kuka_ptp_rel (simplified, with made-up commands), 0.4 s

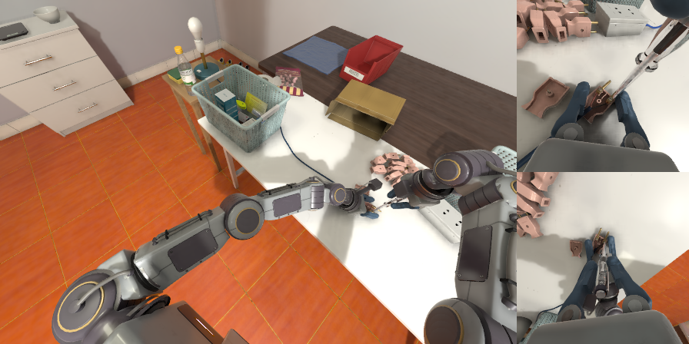R joints 116 -2 -6 30 -39 -80 -85, 557 -178 122, 6 0 -100, -84 -55 -5, 12. L joints 89 -16 48 32 -5 -19 119, 568 -168 15, 42 -78 -47, -88 -48 0, 38. Torso joints 252. Base. Camera 216 37 558, 42 28 -87, 55 -83 0

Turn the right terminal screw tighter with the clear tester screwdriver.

R: PTP_REL {A1 -4.97, A2 1.15, A3 3.13, A4 -9.32, A5 -5.54, A6 -5.24, A7 -35.47}
R: GRIP(0.0)
L: PTP_REL {A1 -0.03, A2 -0.04, A3 0.00, A4 -0.09, A5 0.01, A6 -0.04, A7 0.00}
L: GRIP(30.4)
